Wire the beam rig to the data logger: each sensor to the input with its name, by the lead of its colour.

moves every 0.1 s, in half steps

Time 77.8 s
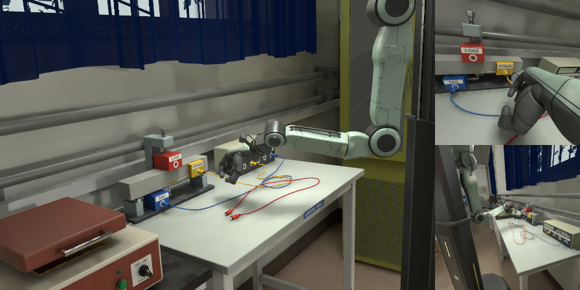C512 R497608605451586487458489590013t522533628i523580631m508552590r487548579e627572579

R510518482499464499500
R510518482497464497500
R510516482498464496500
R510516482498464493500
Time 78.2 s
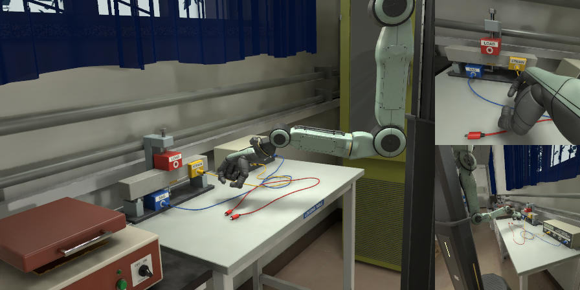C512 R499612601457587475437492577013t522533628i523580631m508552590r487548579e630572579

R509518481498464493500
R509518481499464492500
R510518480499464492500
R507518480501466493500
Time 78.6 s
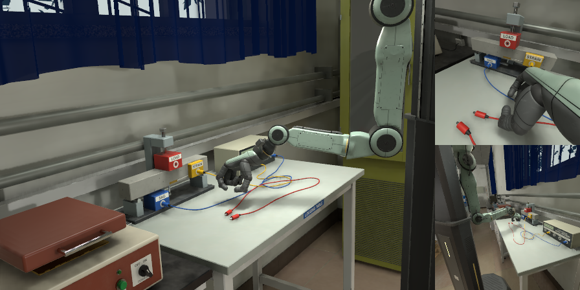C512 R502616596473589463416497554013t522533628i523580631m508552590r487548579e628572579

R507518483501468493500
R508514485500472494500
R506510490500480497500
R504506493501488499500
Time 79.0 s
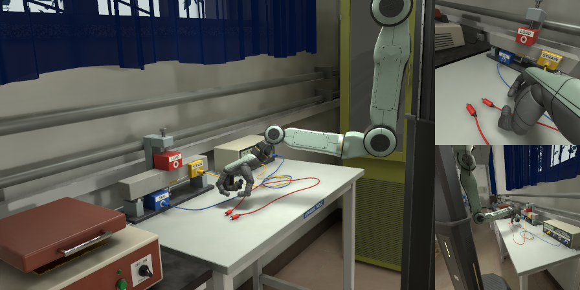C512 R504620592484590459407500536013t522533628i523580631m508552590r487548579e624572580

hold
R500500497499498499500
R500500500
R499500501500500500500
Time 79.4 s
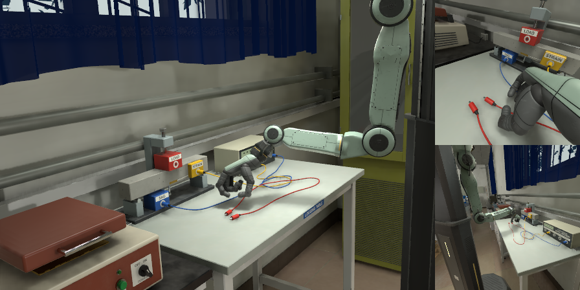C512 R505620592486590459406500533013t522533628i523580631m508552590r487548579e624572581

R500500500
hold
hold
hold
R495502490
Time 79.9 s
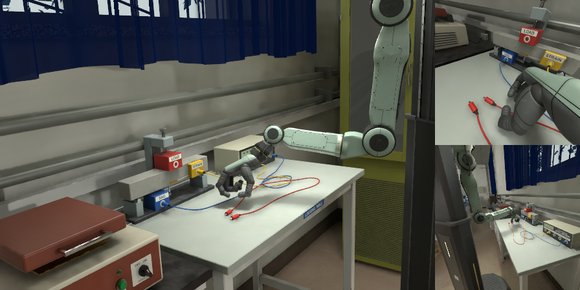C512 R505620592486590459406500533013t522533628i523580631m508552590r487548579e624572581

R489506477
R482516460
R479526452
R483534459
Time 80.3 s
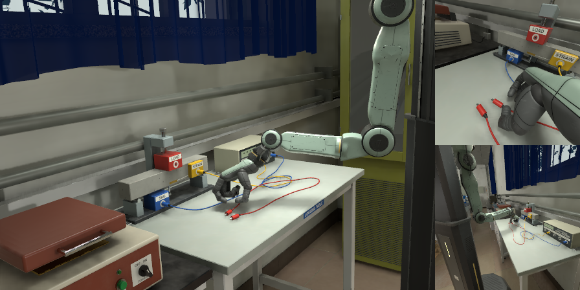C512 R502623585486590459406501533013t522533628i523580631m508552590r487548579e622572580

R488538474t500501501i500498500
R494530489t500505500i500495500
R498520496
R501510499i501495500
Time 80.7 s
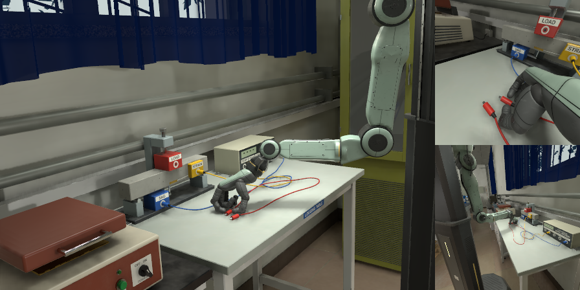C512 R499630580486590459406500533008t522537628i523576631m508552590r487548579e621572580

Ri501495500
Ri501495500
Rt500501501i501495500
Rt500502501i500495500
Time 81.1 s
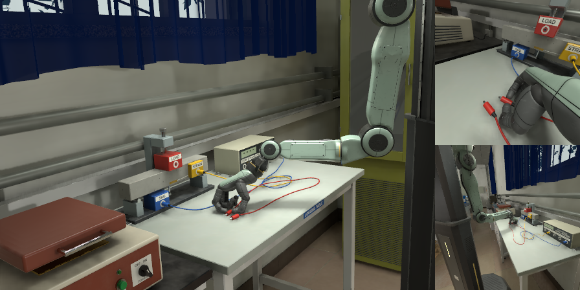C512 R499630580486590459406500533004t523538628i525570631m508552590r487548579e621572580

R500504500t500503501i500498500
Rt500502499i500497498m500500499r500500499
R500504500t500506497i501494496m500500496r500500497
R500498500t501509495i502490494r500500496
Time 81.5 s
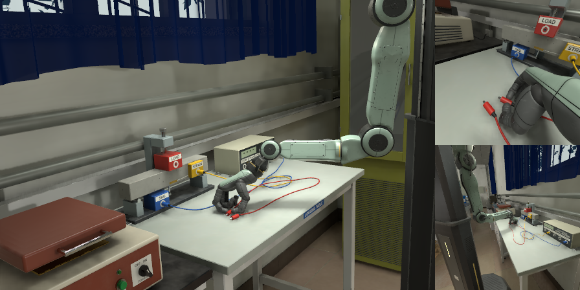C512 R499630580486590459406500533002t523539628i524569631m508552589r487548579e621572580

R500490500i502491495m500500496
R500474500t501508497i502492496m500500496r500500497
R500464500t501505499i501495498m500500496r500500497
R500466500t500503500i500496499m500500496r500500497
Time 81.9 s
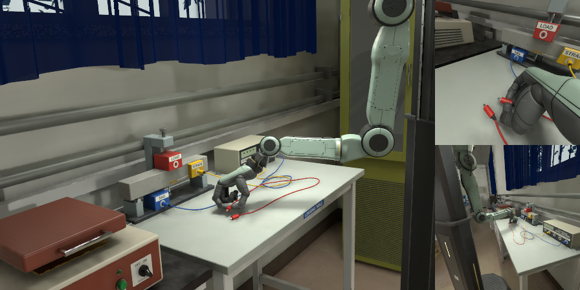C512 R499625580486590459406500533000t522541627i525567630m508552583r487549574e622572580

R500474500t501503499m500500496r500501497
R500484500m500500496r500501497
Rm500500496r500501497
Rt501505499i501494498m500501497r500501497
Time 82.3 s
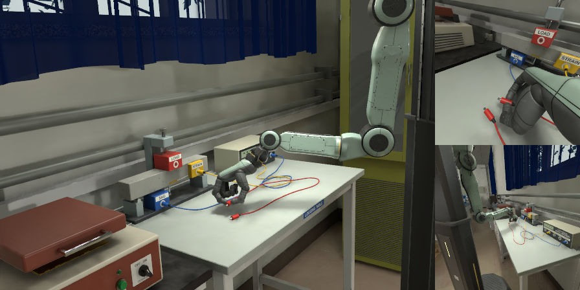C512 R499622580486590459406500533001t522540628i524568631m508552578r487550570e622572580

hold
hold
R497500500500504500500i501495497m500501499r499502499
R495498503499510501500
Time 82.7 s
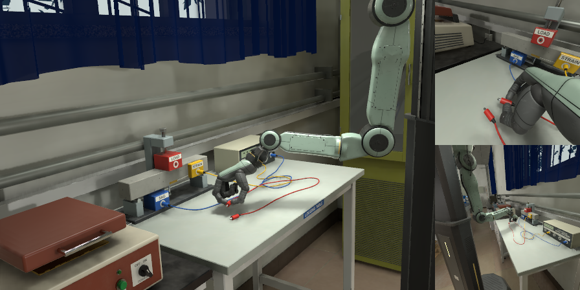C512 R499622580485590459406500534001t522540629i524567631m508553576r487551568e622572580

R493494505497516503500
R492490506497524503500
R489488509498530506500
R488486511496532510500t501506498i501494497
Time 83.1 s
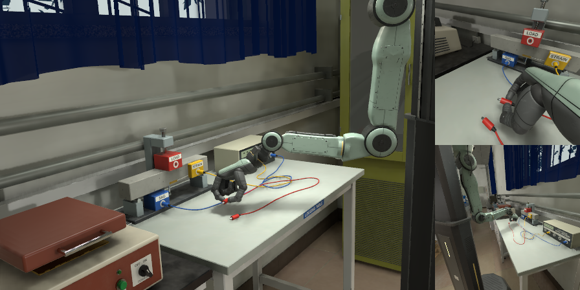C512 R497620582476588460414499550001t522540629i525567631m508554576r486552568e624572580

R486484509495532512500t501507497i501493496
R485484508495532512500t502508497i502492496
R486484509497534513500t502507497i502493496
R486484509498534511500t502508497
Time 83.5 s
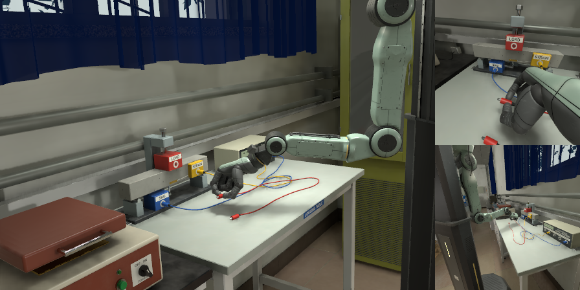C512 R493616584458584466429493571001t522540628i525567631m508554576r486552568e627572579

R485482508498532511500t502509496i501492495
R482482508499532513500t502510495i501490494
R482482508501534511500t502511495
R482480508499534510500
